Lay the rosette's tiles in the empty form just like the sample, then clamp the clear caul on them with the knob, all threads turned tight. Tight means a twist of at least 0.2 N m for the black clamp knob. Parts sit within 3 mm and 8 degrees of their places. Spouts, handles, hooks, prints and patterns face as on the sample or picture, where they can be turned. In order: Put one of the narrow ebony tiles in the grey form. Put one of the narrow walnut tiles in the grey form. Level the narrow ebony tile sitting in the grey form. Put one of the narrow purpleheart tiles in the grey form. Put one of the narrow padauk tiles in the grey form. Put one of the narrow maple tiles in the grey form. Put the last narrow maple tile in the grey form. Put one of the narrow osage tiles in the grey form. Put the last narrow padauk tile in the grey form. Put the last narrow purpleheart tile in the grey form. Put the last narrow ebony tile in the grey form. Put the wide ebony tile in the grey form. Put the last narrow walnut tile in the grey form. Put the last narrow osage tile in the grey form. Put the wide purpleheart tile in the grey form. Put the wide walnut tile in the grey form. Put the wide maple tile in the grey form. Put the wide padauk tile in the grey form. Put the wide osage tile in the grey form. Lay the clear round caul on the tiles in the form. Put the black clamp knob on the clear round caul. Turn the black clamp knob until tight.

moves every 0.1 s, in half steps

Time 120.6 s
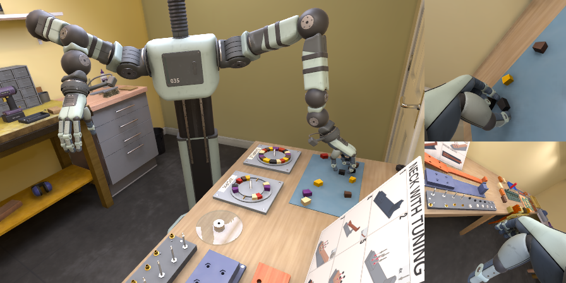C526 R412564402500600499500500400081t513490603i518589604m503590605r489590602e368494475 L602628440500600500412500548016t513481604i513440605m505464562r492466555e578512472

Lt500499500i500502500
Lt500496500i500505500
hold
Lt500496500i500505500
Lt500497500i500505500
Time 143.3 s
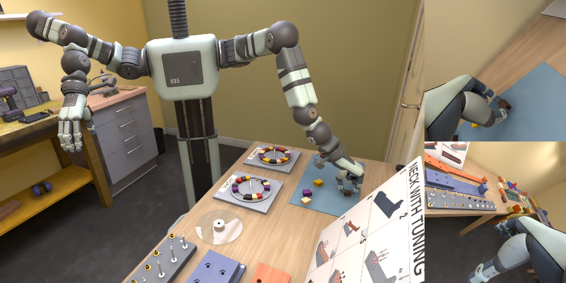C526 R412564402500600500500500400081t513490603i518589604m503590605r489590602e368494475 L593625410500600500405500532006t512475604i513449605m505464558r491466552e549517449

L450440507500486500500
L424436510500478500500t502486495m500500497r500500498
L408442513500474500500
L402452513500474500500r500499498
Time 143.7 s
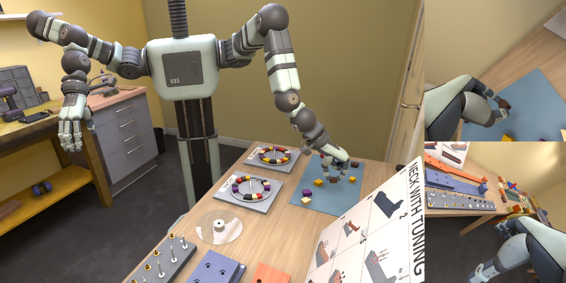C526 R412564402500600499500499400081t513490603i518589604m503590605r489590602e368494475 L579613412500600500402500518006t513475604i513449605m506464555r491466550e541505450

L400460512500472500500
L399466514500472500500m500499498r500499498
L398472516502472501500
L396478515502472501500
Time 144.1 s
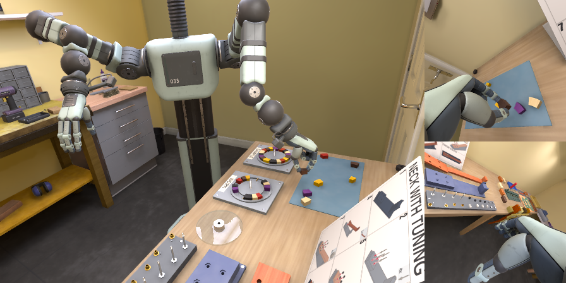C526 R412564402500600500500500400081t513490603i518589604m503590605r489590602e368494475 L557605414500600500400500498006t513475604i513449605m506463553r491465548e528500450

L395484514500472500500
L393494512500472500500r500499499
L395502514499474502500
L397514513499474502500
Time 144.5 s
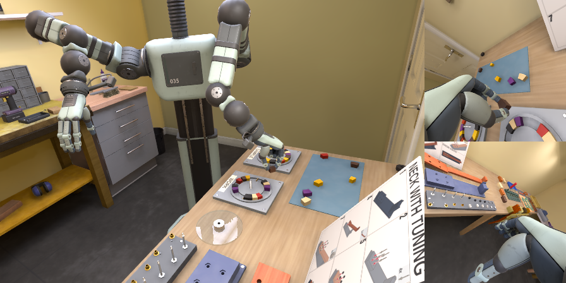C526 R412564402500600500500500400081t513490603i518589604m503590605r489590602e368494475 L534604416500600499403500478006t513475604i513449605m506463553r491464547e515501450

L399528514502474501500
L408544513502478501500
L419560511499482502500
L440562508499488502500
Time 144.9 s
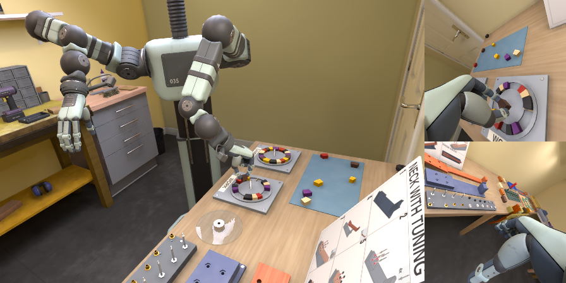C526 R412564402500600500500500400081t513490603i518589604m503590605r489590602e368494475 L514613418500600499408500462006t513475604i513449605m506463553r491464547e504512447

L466550507500494500500
L485530505
hold
hold
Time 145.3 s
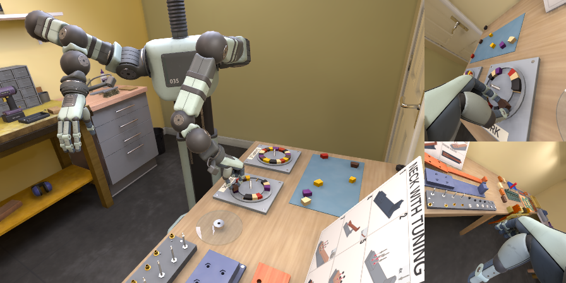C526 R412564402500600500500500400081t513490603i518589604m503590605r489590602e368494475 L509620419500600499409500459006t513475604i513449605m506463553r491464547e500520447

hold
hold
hold
hold
L506500502
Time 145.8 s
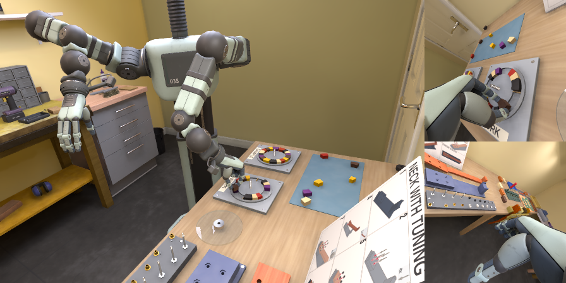C526 R412564402500600500500500400081t513490603i518589604m503590605r489590602e368494475 L509620419500600499409500459006t513475604i513449605m506463553r491464547e500520447

hold
hold
hold
L505508504497506508500
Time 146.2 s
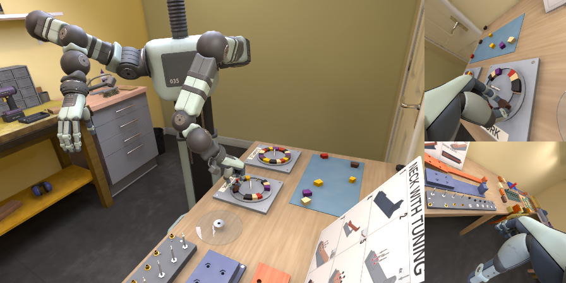C526 R412564402500600500500500400081t513490603i518589604m503590605r489590602e368494475 L509620419500600499408499460006t513475604i513449605m506463553r491464547e500520447

L507518505493510512500
L509520505493508514500
L509516505493504514500
L509508505
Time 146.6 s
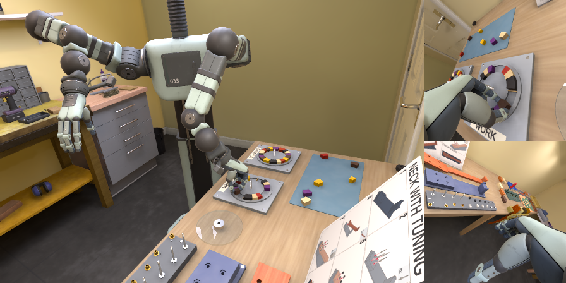C526 R412564402500600500500500400081t513490603i518589604m503590605r489590602e368494475 L510624419490599494407488465006t513475604i513449605m506463553r491464547e507518445

L506502507
L502502505503500491500
L497504503507500481500
L497506503508500484500
